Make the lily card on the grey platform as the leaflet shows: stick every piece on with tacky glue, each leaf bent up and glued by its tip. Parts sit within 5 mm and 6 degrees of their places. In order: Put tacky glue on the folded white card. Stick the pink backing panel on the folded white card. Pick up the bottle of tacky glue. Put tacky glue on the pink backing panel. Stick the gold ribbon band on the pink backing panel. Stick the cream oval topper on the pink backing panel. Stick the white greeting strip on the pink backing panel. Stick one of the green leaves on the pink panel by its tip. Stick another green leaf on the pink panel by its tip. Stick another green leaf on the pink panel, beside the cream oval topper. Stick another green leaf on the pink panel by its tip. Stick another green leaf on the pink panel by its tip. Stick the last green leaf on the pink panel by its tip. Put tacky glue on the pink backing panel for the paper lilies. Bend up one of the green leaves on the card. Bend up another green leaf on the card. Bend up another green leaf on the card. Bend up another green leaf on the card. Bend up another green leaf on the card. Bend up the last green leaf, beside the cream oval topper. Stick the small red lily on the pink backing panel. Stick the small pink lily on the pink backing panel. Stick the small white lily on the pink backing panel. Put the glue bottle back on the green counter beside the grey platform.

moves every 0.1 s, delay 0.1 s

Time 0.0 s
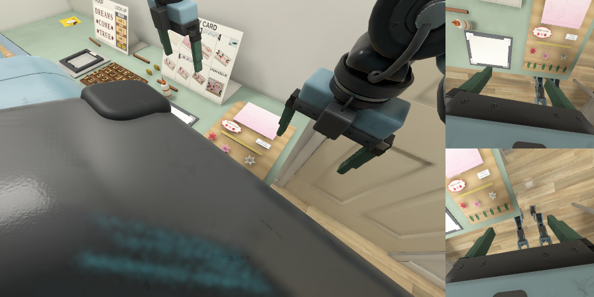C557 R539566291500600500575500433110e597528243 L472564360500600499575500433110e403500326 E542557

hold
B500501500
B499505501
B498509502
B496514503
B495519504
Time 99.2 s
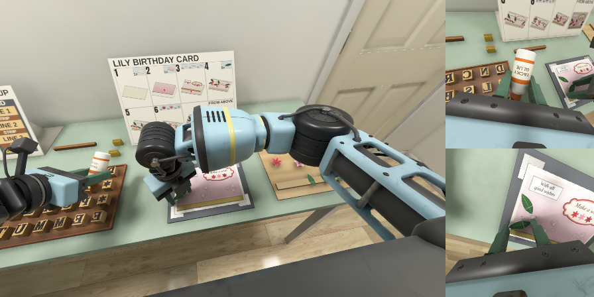C549 R467615302500600500573500568045e545558307 L419595310520567572596500473033e357552213 E490549

R500500500
hold
hold
R500504501
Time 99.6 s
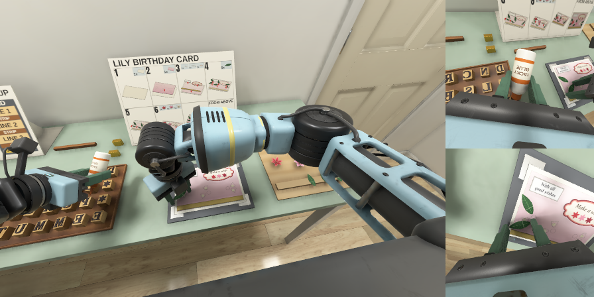C549 R467615302500600500573500568045e544557307 L419595310520567572596500473033e357552213 E490549

R500508501
R499508500500499500500
R499506500
hold
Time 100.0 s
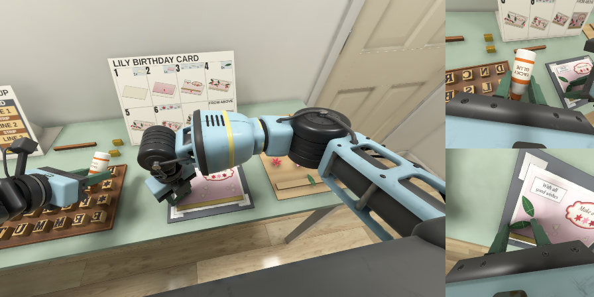C549 R467618302501600500573500569045e544559307 L419595310520567572596500473033e357552213 E490549

R500501500
hold
hold
R500500500500500500506
hold
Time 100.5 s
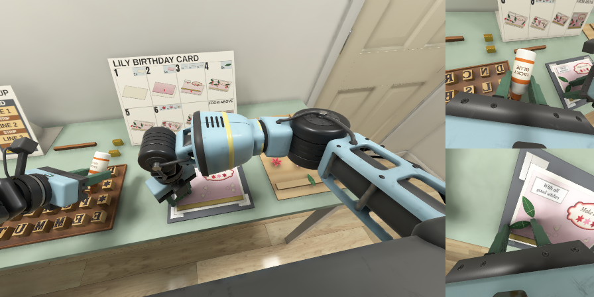C549 R467618302500600500573500569051e544559307 L419595310520567572596500473033e357552213 E490549

hold
hold
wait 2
R501496500
R504491500500502500506
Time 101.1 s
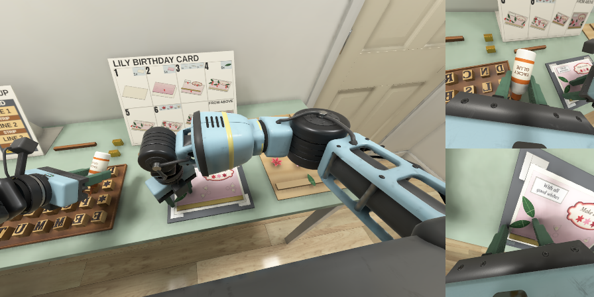C549 R467618302500600500573500569051e544559307 L419595310520567572596500473033e357552213 E490549

R516484502500510500500
R530480505500519500500
R546482507500528500500
R558487509500535500500
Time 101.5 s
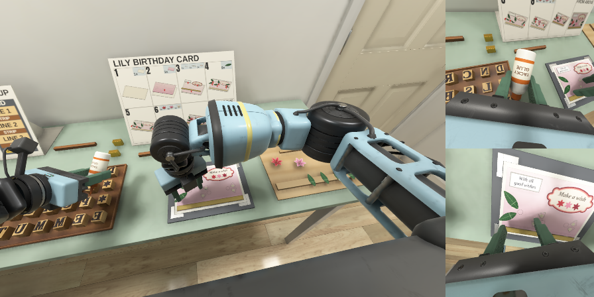C549 R480610304500600500589500546057e557556310 L419595310520567572596500473033e357552213 E490549

R564493510500539500500
R566498509500540500500
R569500509499541500500
R572500510499542500500
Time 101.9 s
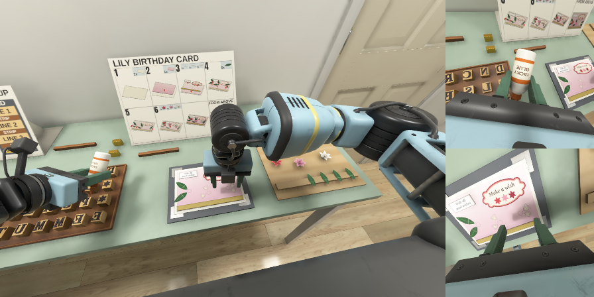C549 R509608309499600500599501487057e587556306 L419595310520567572596500473033e357552213 E490549

R570500510500542499500
R568501510500541499500
R566501510499539500500e557492464
R566502510499539500500
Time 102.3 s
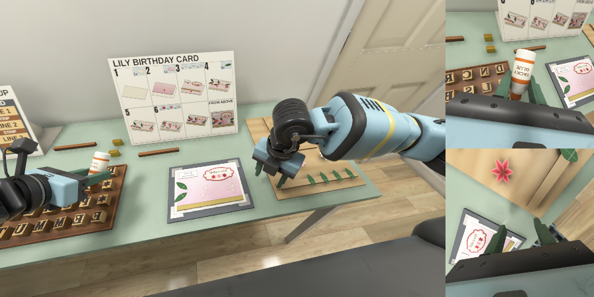C549 R539609313499600500573501431057e614555292 L419595310520567572596500473033e357552213 E490549

R567505510500540499500
R564507509500538499500
R549506507500529499500
R530505504500519500500
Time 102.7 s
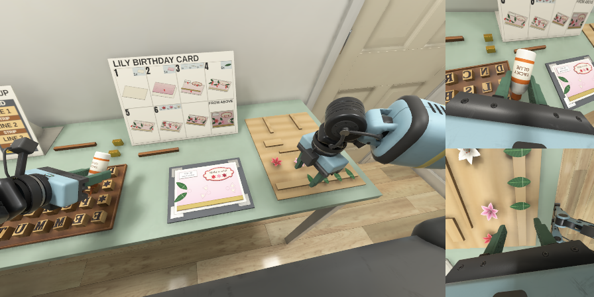C549 R565611317499600500526500404057e631552276 L419595310520567572596500473033e356552213 E490549

R514503503500509500500
hold
hold
hold
hold
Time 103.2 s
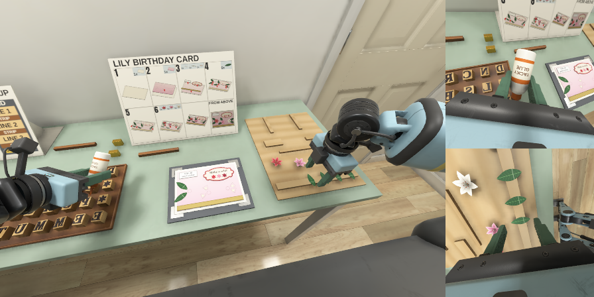C549 R569612318499600500518500402057e633552273 L419595310520567572596500473033e357552213 E490549

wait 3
R500503499
R500507499
R500511499
R501513499
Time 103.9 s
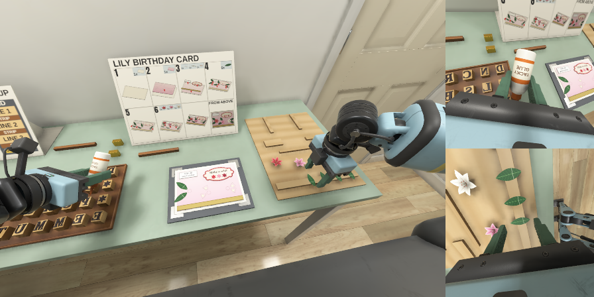C549 R569614318499600500519500402057e632552273 L419595310520567572596500473033e357552213 E490549

R501511500
R500507500
hold
R500501500
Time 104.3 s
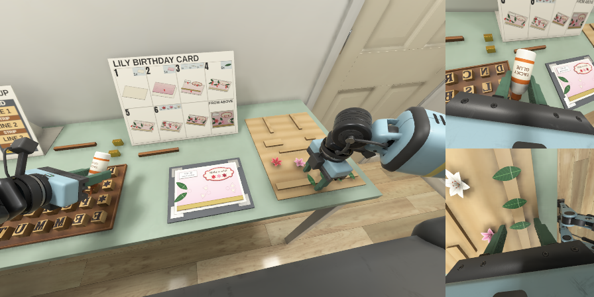C549 R569618318499600500519500402057e632553273 L419595310520567572596500473033e357552213 E490549

hold
hold
R500500500500501500497
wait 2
R500500500500500500497
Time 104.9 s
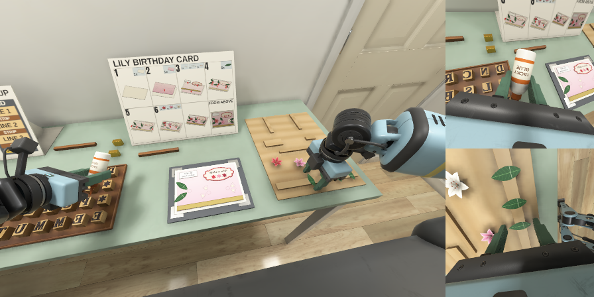C549 R569618318499600500518500402054e632553273 L419595310520567572596500473033e357552213 E490549

hold
R500500500500500500497
hold
R500500500500500500497
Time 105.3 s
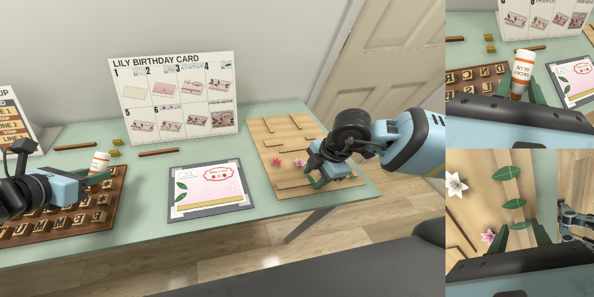C549 R569618318499600500518500402048e632553273 L419595310520567572596500473033e357552213 E490549

hold
R500500500500500500497
hold
hold
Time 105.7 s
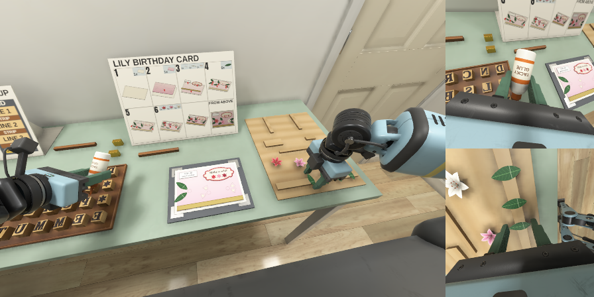C549 R569618318499600500518500402045e632553273 L419595310520567572596500473033e357552213 E490549

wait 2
R498496499
R494492499500499500500
R481487499500497500500e491497513
R466484499500495500500e483500523
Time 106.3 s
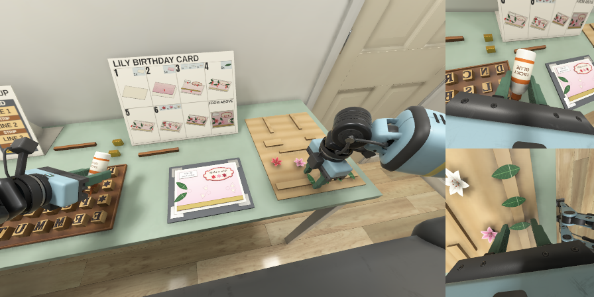C549 R567616317499600500519500402045e631553276 L419595311520567572596500473033e357552213 E490549

R451486499500493500500e471504534
R440491498500492500500e461507540
R435495498500492500500e454508541
R434498497500492500500e447508539
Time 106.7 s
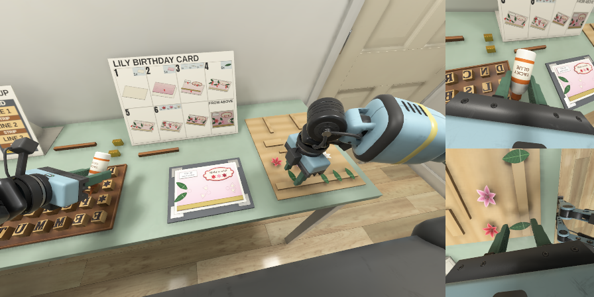C549 R544610317500600500529500404045e615556292 L419596311520567572596500473033e357552213 E490549

R433500497500491500500e443507535
R433500497500491500500
R433502497500491500500
R434503497501491501500
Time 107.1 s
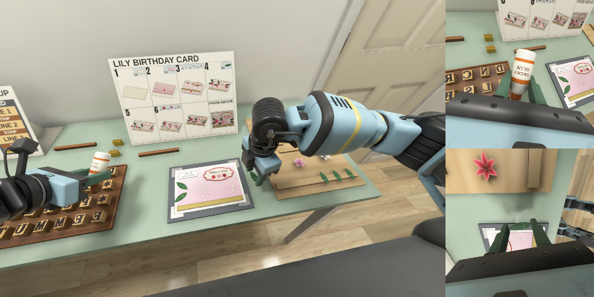C549 R515610315500600499542499409045e588559306 L419596311520567572596500473033e357552213 E490549

R438507498501492501500
R443510498500493500500
R457510498500494500500
R473508499501496501500
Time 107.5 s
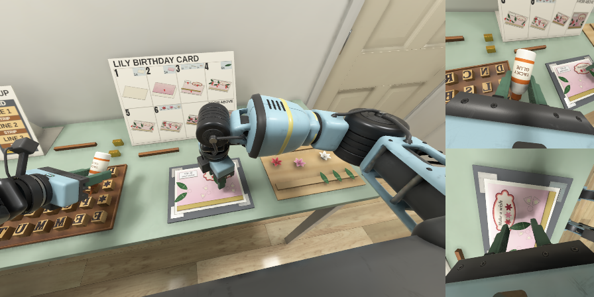C549 R488614314501600499552499415045e564561309 L419596311520567572596500474033e357552213 E490549

R488504500
hold
hold
hold
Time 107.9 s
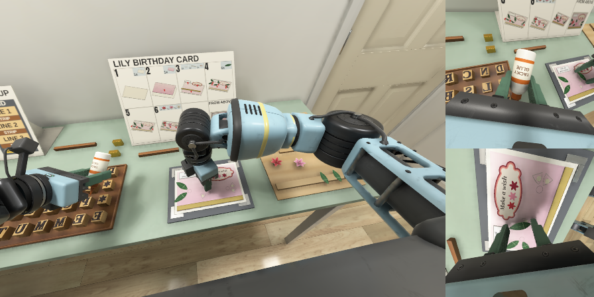C549 R483615314500600500554500416045e561561309 L419596311520567572596500473033e357552213 E490549

hold
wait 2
R501501501
hold
hold
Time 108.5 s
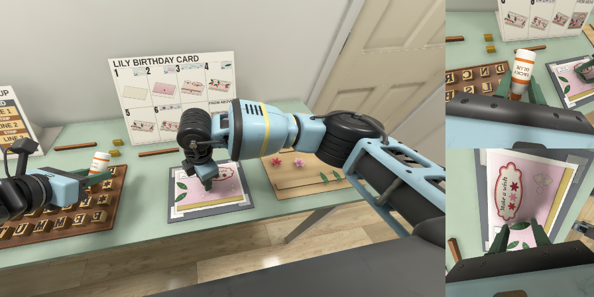C549 R484615314500600500554500416045e561562309 L419596311520567572596500473033e357552213 E490549

hold
R500503499
R500507499
R500509499
R499507500
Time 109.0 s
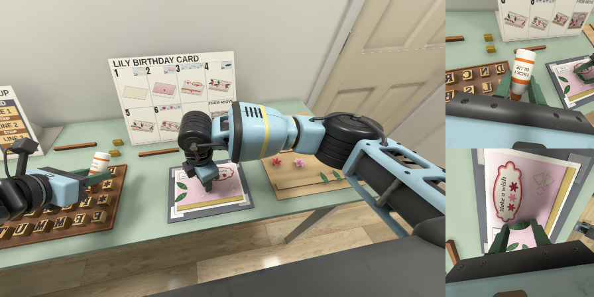C549 R484618314500600500554500416045e561563308 L419596311520567572596500473033e357552213 E490549

hold
R500501500
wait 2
R500500500500500500506
hold
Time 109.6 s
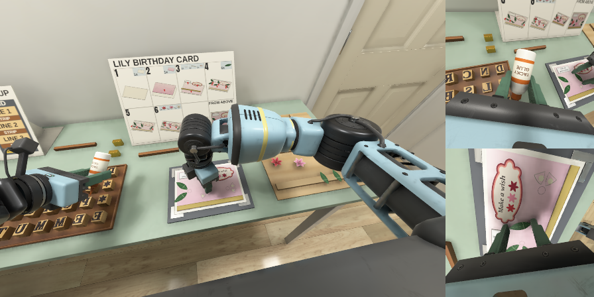C549 R484619314500600500554500416045e561563308 L419596311520567572596500473033e357552213 E490549

hold
hold
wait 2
R501495500
R503490500500500500506
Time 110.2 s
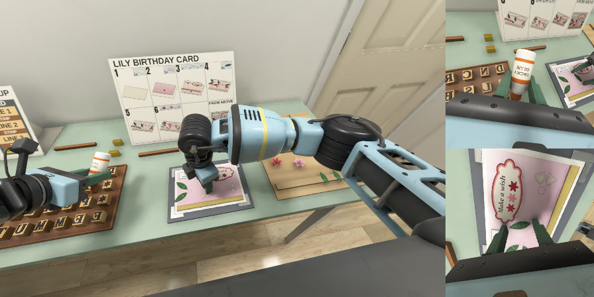C549 R484619314500600500554500416051e561563308 L419596311520567572596500473033e357552213 E490549

R514485501500502500500
R527482502500503500500
R543483503500505500500
R556487503499506500500
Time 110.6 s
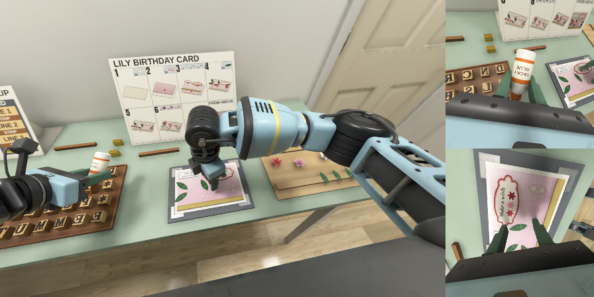C549 R492612314499600500552501414056e573560309 L419596311520567572596500473033e357552213 E490549

R563492504499507500500
R565497504500507500500
R564499504500507499500e560493478
R562500504499507499500e554491475
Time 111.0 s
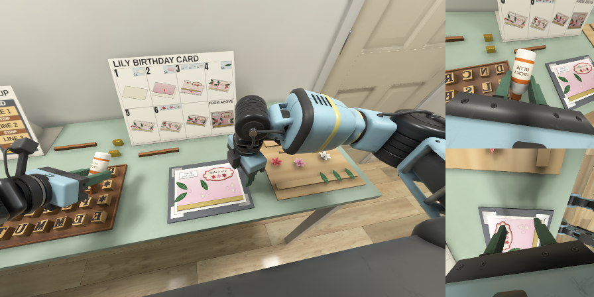C549 R520609316499600500542501409057e600557301 L419596311520567572596500473033e357552213 E490549

R563500505499507500500e553492469
R565500505500508500500e551492464
R566501504500508499500e547490461
R566502504500507499500
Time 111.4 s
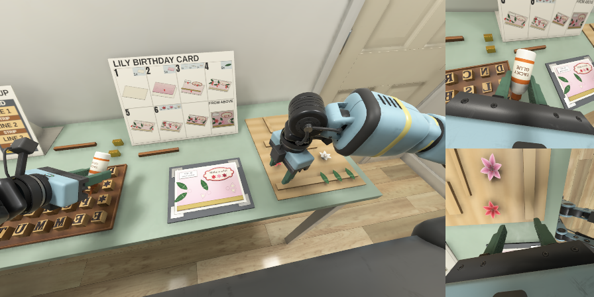C549 R548609318499600500531500405057e622553286 L419595310520567572596500473033e357552213 E490549

R565505504500507500500
R560507504499507500500
R545506503499505500500
R529504502500503500500
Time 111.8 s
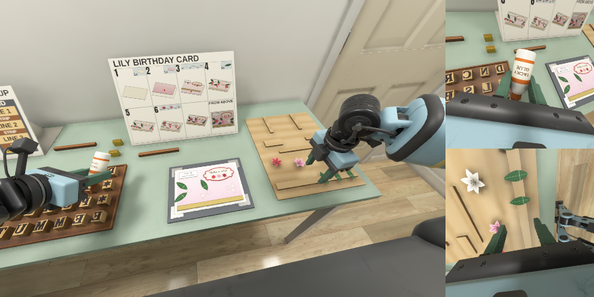C549 R575611320499600499521500402057e635550269 L419595311520567572596500473033e356552213 E490549

R514503501500502499500
R504501501
hold
hold
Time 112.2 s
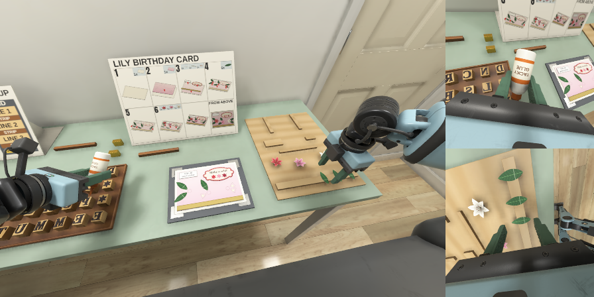C549 R581612321500600499519499402057e636550267 L419596310520567572596500473033e357552213 E490549

hold
hold
R499500499
hold
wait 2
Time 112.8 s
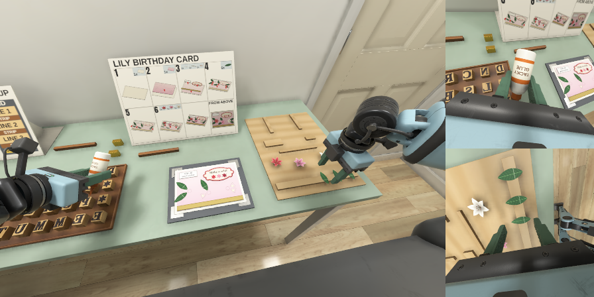C549 R580612320500600499519500402057e636550267 L419596311520567572596500473033e357552213 E490549

R500503500
R501507499
R501511498500501500500
R501513498
R501511499
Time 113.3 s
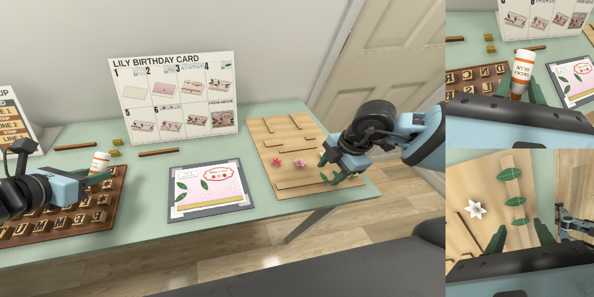C549 R581615320500600499518499402057e636551267 L419596311520567572596500473033e357552213 E490549

R500507500
hold
hold
hold
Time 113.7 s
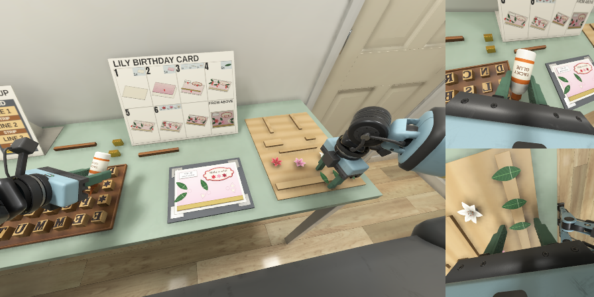C549 R581618320500600499518500402057e636551267 L419596310520567572596500473033e357552213 E490549

R500500500500500500497
hold
R500500500500500500497
hold
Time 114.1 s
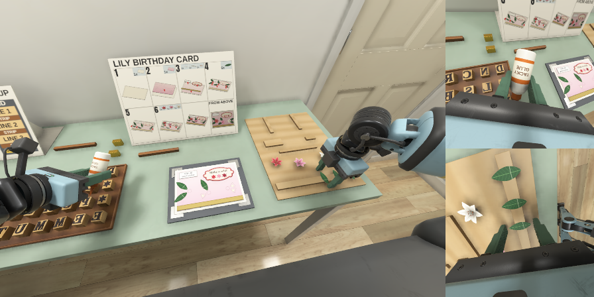C549 R581618320500600499518500402052e636551267 L419596310520567572596500473033e357552213 E490549

R500500500500500500497
hold
R500500500500500500497
hold
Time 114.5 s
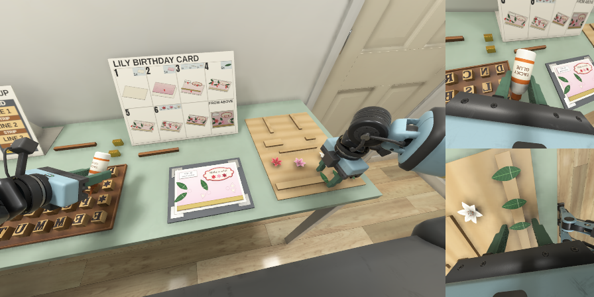C549 R581618320500600499518500402046e636551267 L419596310520567572596500473033e357552213 E490549

R500500500500500500497
hold
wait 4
R498496499500499500500
R494492499500497500500
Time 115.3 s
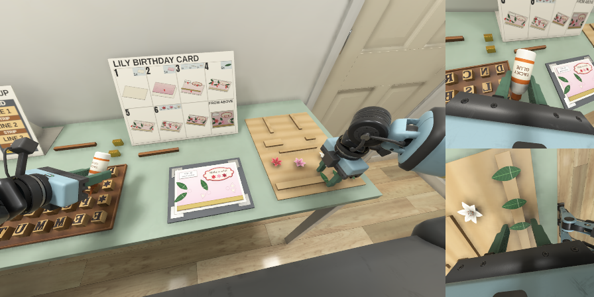C549 R581618320500600499518499402045e636551267 L419596310520567572596500473033e357552213 E490549

R481487497500490500500
R466484495500481500500
R452486493500473500500e481502529
R442491491500468500500e473504537
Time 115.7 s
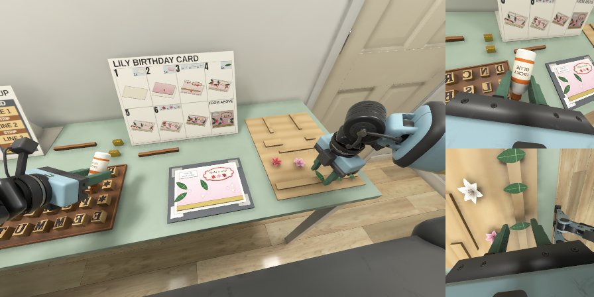C549 R570612318500600500539500408045e631552275 L419596311520567572596500473033e357552213 E490549

R437495490500466500500e465508541
R435498489500464500500e457509542
R431499489500462500500e450509542
R429500488499462500500e443508540
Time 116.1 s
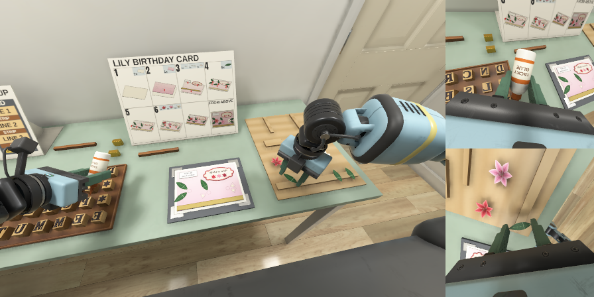C549 R542610313500600500581500441045e612555294 L419595311520567572596500473033e357552213 E490549

R431501488499463500500e439506535
R433500490500464501500
R435501490500464501500
R436503489500465501500
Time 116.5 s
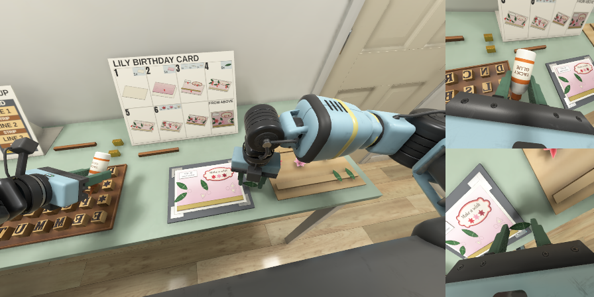C549 R511610308500600499600500494045e585557307 L419595310520567572596500473033e357552213 E490549

R439507490500467501500
R444509491500469500500
R458508493500476500500
R473506496500485501500
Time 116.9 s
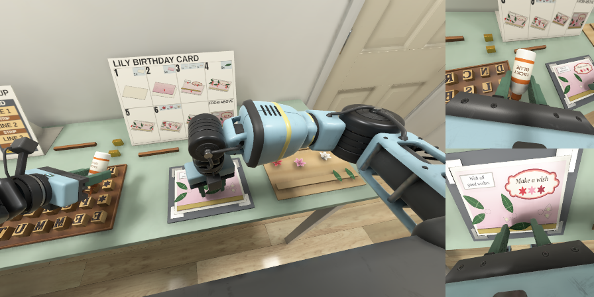C549 R486613304501600499591499542045e561559309 L419595310520567572596500474033e357552213 E490549

R488503499500493501500
hold
R501500500
hold
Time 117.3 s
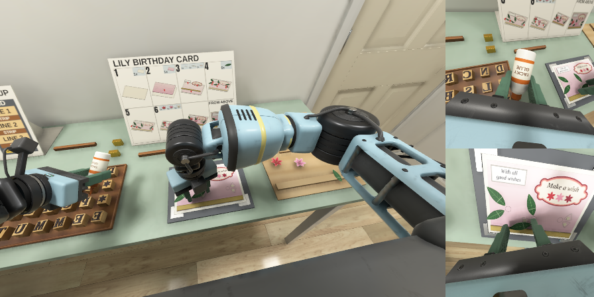C549 R481614303501600499586500551045e558559309 L419595310520567572596500473033e357552213 E490549

hold
R500500500
R500502500
R499506500
R498508500
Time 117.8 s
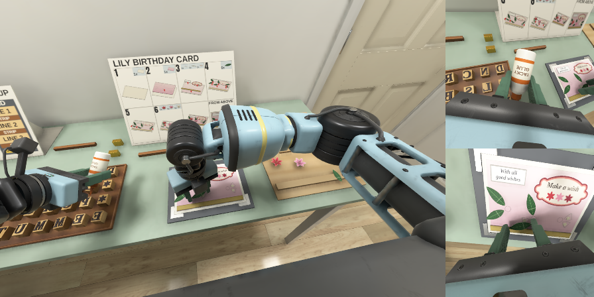C549 R481615303500600499586500550045e558560309 L419595310520567572596500473033e357552213 E490549

R498508501501501500500
R499505501
R500502500500500500500
hold
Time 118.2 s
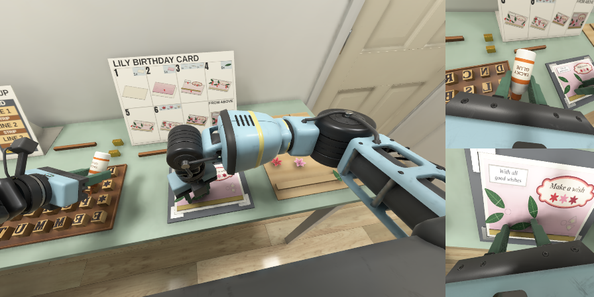C549 R480618303500600500587500550045e557561309 L419595310520567572596500473033e357552213 E490549

hold
R500500500500500500506
hold
hold
hold
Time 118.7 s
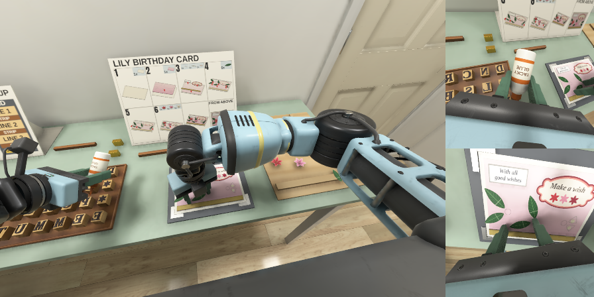C549 R480618303500600500587500550051e557561309 L419595310520567572596500473033e357552213 E490549

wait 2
R501496500
R503491500500502500506
R513485502500507500500
R527482504500513500500
